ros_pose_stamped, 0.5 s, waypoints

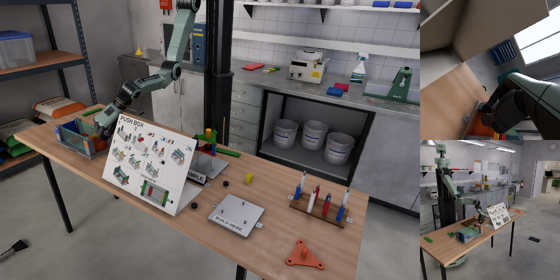R 651 384 111, 26 -33 -91, 84 55 4, 7, tips 21 37 148, 21 74 149, 8 54 76, -13 52 68. Base. Camera 633 1605 734, -35 -80 -49, -92 39 2
pose: {position: {x: 0.6510, y: 0.3840, z: 0.1107}, orientation: {x: 0.469, y: 0.857, z: -0.083, w: 0.196}}
gripper: {position: 0.0072}
thumb: {thumb_x: 0.0213, thumb_y: 0.0374, thumb_z: 0.1482}
index: {index_x: 0.0210, index_y: 0.0739, index_z: 0.1494}
middle: {middle_x: 0.0083, middle_y: 0.0536, middle_z: 0.0761}
ring: {ring_x: -0.0133, ring_y: 0.0522, ring_z: 0.0676}
base: {forward: 0.0000, left: 0.0000, turn_left: 0.000}

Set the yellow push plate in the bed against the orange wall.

pose: {position: {x: 0.6407, y: 0.3976, z: 0.0746}, orientation: {x: 0.469, y: 0.858, z: -0.082, w: 0.194}}
gripper: {position: 0.0000}
thumb: {thumb_x: 0.0233, thumb_y: 0.0584, thumb_z: 0.1412}
index: {index_x: 0.0240, index_y: 0.0552, index_z: 0.1431}
middle: {middle_x: 0.0083, middle_y: 0.0532, middle_z: 0.0769}
ring: {ring_x: -0.0133, ring_y: 0.0513, ring_z: 0.0679}
